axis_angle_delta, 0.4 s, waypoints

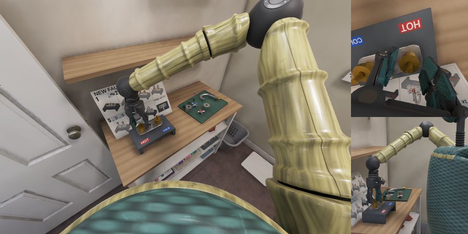R 537 216 131, 0 0 -100, -14 99 0, 52. Base. Head 3 46. Camera 131 4 616, 70 4 -72, 5 -100 0

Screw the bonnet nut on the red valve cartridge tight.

position: 0.0 0.0 -0.1; gripper: 2.5
